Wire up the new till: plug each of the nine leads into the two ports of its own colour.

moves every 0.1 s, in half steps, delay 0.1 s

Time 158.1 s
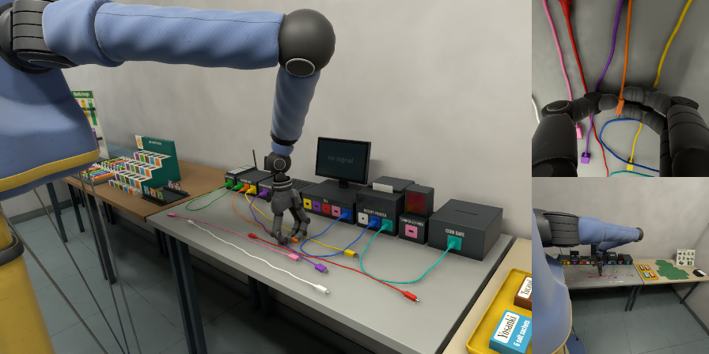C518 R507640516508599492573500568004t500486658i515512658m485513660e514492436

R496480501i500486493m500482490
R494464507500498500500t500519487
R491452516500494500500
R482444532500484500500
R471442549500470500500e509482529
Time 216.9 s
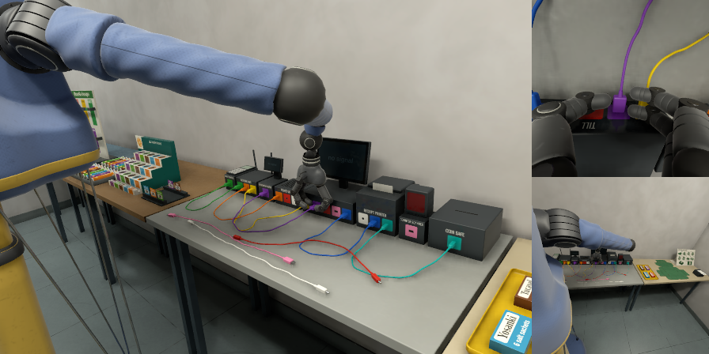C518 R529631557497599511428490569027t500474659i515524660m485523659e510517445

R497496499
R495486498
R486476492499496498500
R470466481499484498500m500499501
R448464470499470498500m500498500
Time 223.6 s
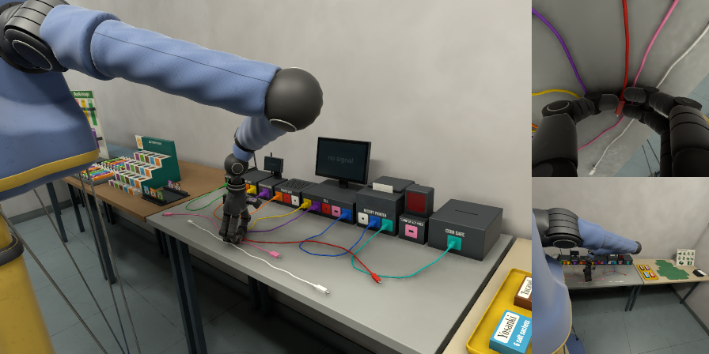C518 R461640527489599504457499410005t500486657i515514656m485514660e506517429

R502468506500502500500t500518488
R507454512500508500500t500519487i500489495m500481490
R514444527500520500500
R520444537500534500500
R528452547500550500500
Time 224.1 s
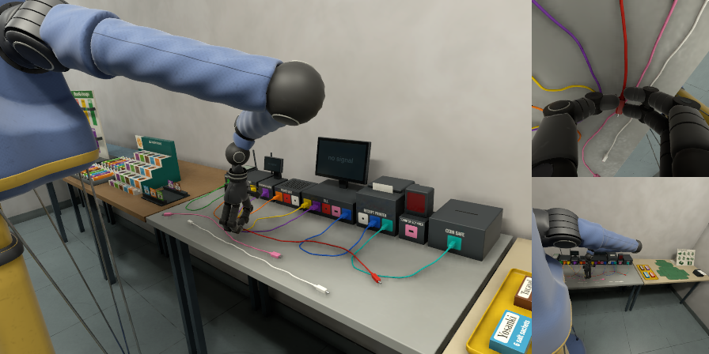C518 R464630531490599506449500414004t500487658i515514658m485514661e507514429

R530464551500562500500
R530478553497566499500
R530488553497566499500
R531494550499566498500e505508530
R531494550499566498500
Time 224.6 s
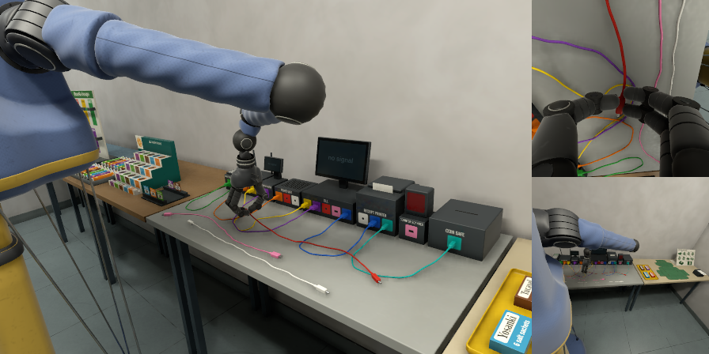C518 R472624545494599509411499454004t500487658i515513658m485514661e509515436

R532494552499568498500
R530498553500568500500
R532498552501566497500e506504540
R531500550499566498500e511492547
R533500550499566498500e511486553
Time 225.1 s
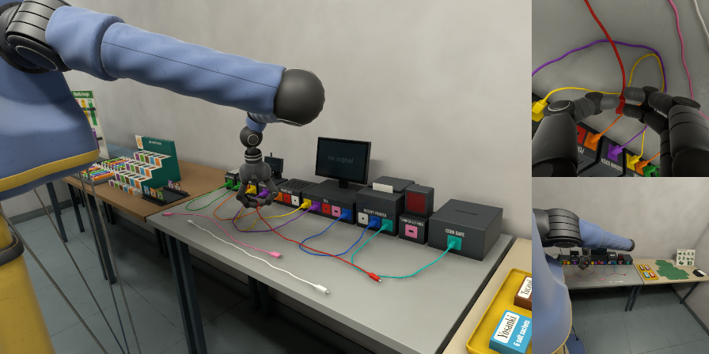C518 R482624558501599511401499513004t500487658i515513658m485514661e510518447

R533504550499566498500e510488556
R536510551499564498500e506496557
R536518551500560500500e506494557
R534522547500546500500e502498552
R530522540501530497500e498506541
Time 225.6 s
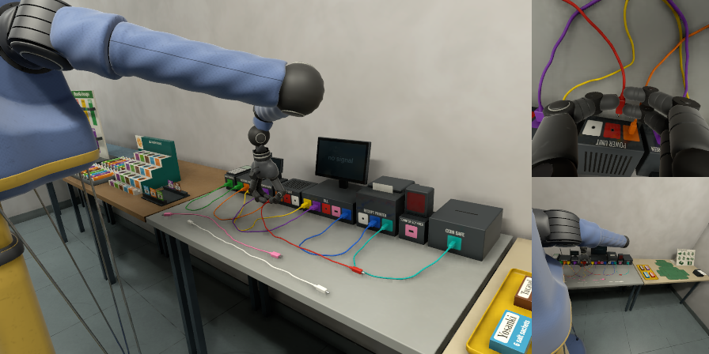C518 R492627571506600508423499564004t500487658i515513658m485514661e512516462

R521518528501514497500
R513510519
hold
hold
hold
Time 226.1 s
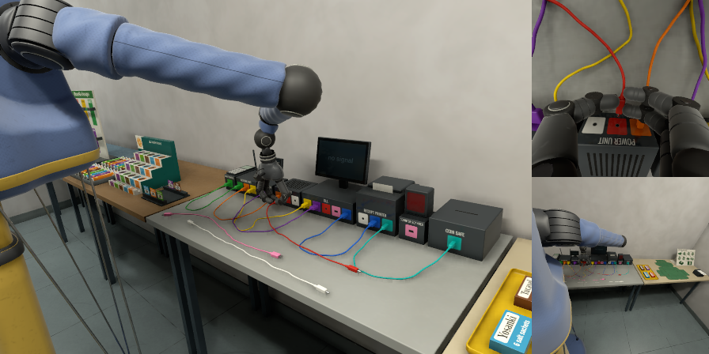C518 R496631577507599508430500571004t500487658i515513658m485514661e512517469

hold
R498498501
hold
hold
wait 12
R508496505500492500500
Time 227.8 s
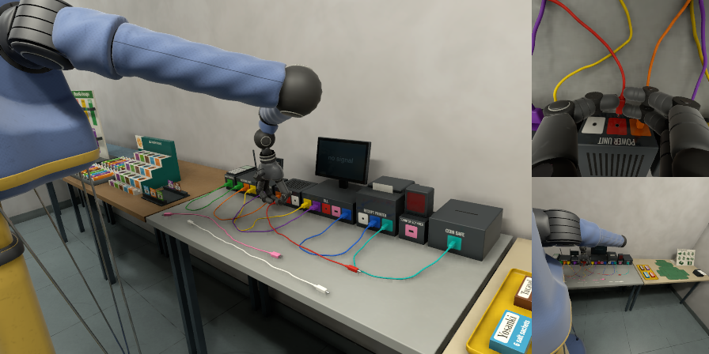C518 R496631577507599508429500571004t500487658i515513658m485514661e512517469

R519498510501482502500
R522498513501482502500
R518496515503490501500
R512496515502496499500
R510496511
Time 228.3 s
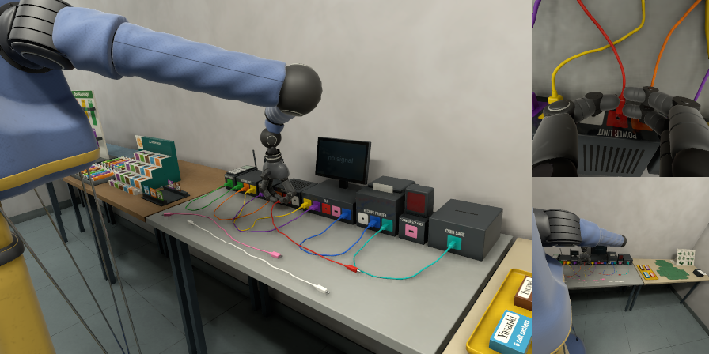C518 R501631580505599510422498563004t500487658i515513658m485514661e512516469

R507498508
R507496508t500519487i500488494m500479489
R508496510
R511498513
R511498513
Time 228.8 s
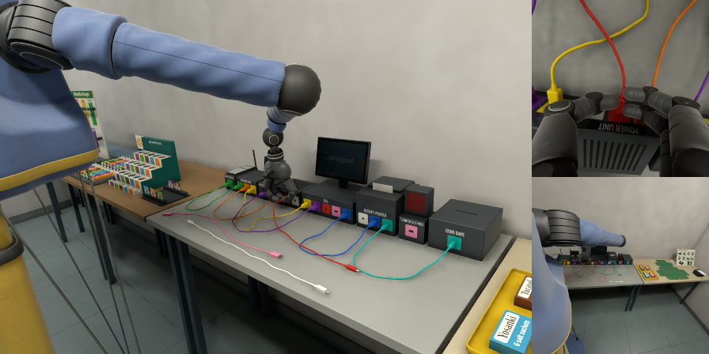C518 R503631582505599509422498562004t500487658i515513658m485514661e512517471

R511498513
R508498510
R503496503
R500496500
R497496497
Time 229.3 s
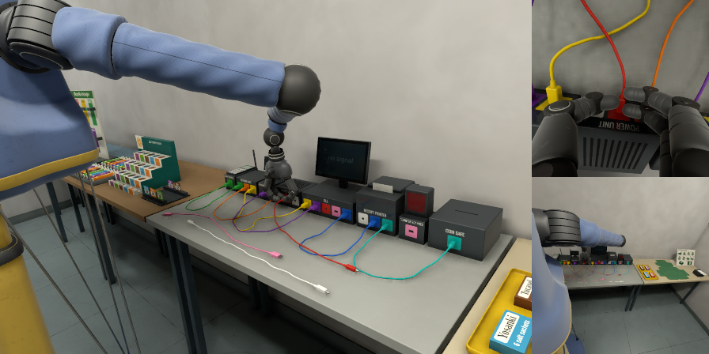C518 R503631582505599510422498562004t500487658i515513658m485514661e512517471

R495496498
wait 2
Rt500518487i500489494m500481489
Rt500508494i500496498m500490494
Rt500496499i500503501m500501498
Rt500492501i500506502m500505499
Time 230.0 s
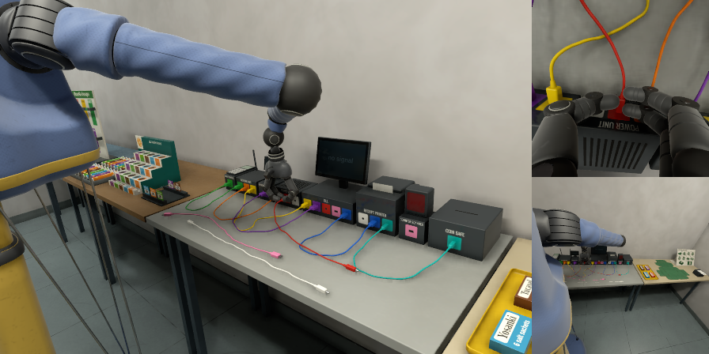C518 R503631582505599510422498563004t500487659i515513658m485514661e512517471

Rt500491501i500507502m500506499
Rt500494500m500505499
Rt500498500i500502501m500502500
hold
R497490497t500501500
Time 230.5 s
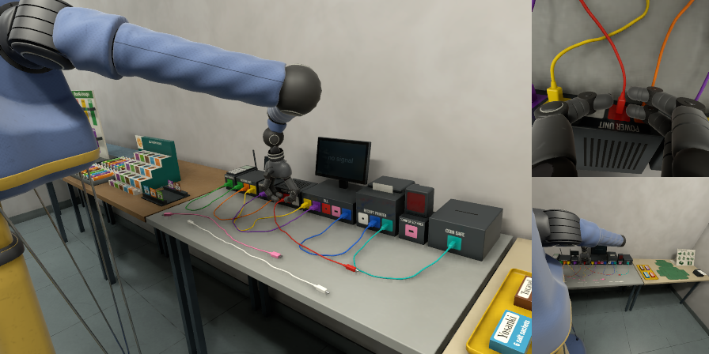C518 R503631582506599509422498563020t500478659i515520660m485520660e512517471

R495480493
R495470476500504500500
R495464451500512500500
R499466422500524500500
R506472395500540500500
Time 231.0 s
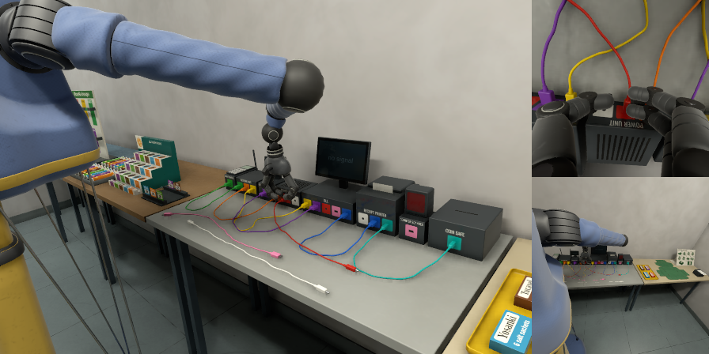C518 R503625575506599509426498567019t500479659i515520661m485520660e513514466

R517478379500552500500i500499499e500464397
R523484372498558501500
R530486374498560501500
R537488375498562501500
R543490375498562501500
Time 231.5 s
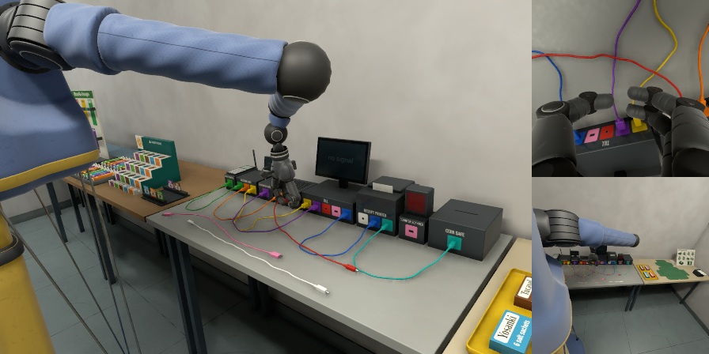C518 R509621544510599505466499594018t500479659i515519660m485520660e512505440

R546494376498562501500
R551494379499562498500
R554498380499562498500
R556500379498560501500
R556504381498560501500
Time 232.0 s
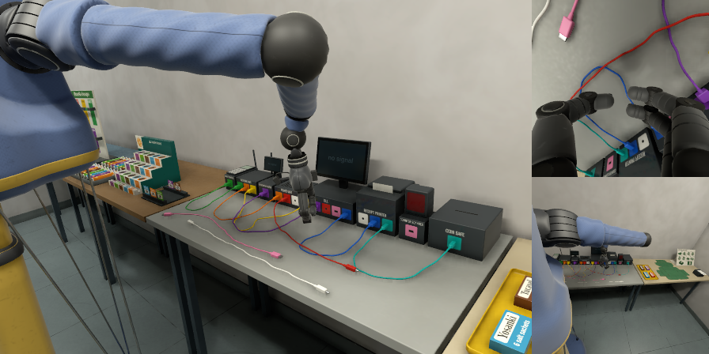C518 R522621511511599498522499598018t500479659i515519660m485520660e507495416

R557506383500560500500
R557508383499560498500
R553510389499554498500
R548516399499542498500
R538522413500528500500
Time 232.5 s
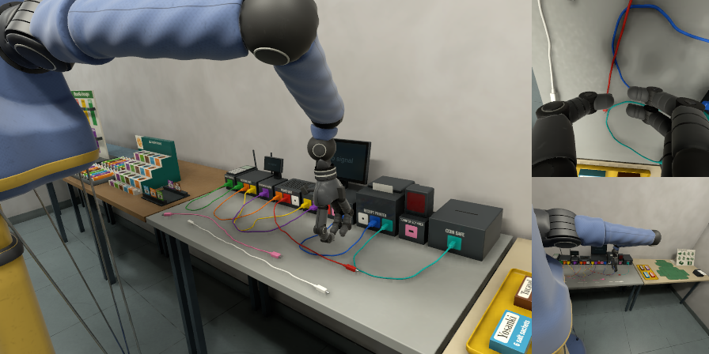C518 R537624481509599493567499574018t500479659i515519660m485520660e501485400

R529524429
R519522448500504500500
R512516464
R505508479
hold
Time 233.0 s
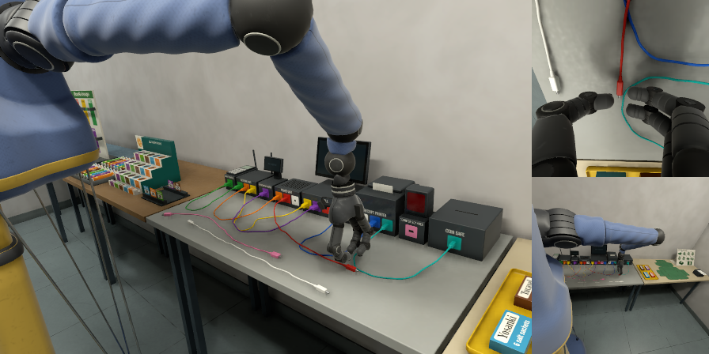C518 R544630467507599492574500568018t500479659i515519660m485520660e498481395

hold
hold
hold
R484504514503500503500t500499500i500502500m500501500
R472512528507498506500
R466524534507498506500
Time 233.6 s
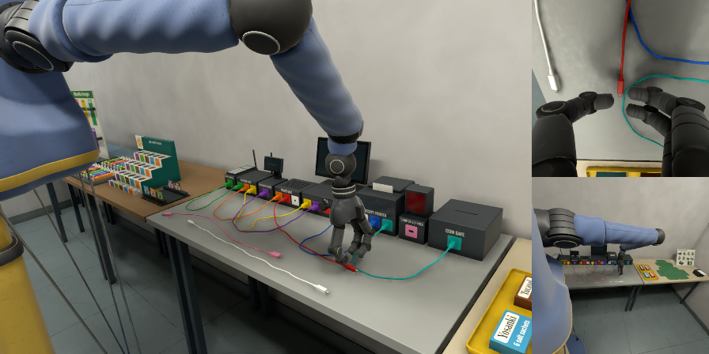C518 R544630467507600493574500568019t500479659i515520660m485520660e498481394

R470532528507500506500
R480536516
R494532502
R508518488
R516506479497500497500
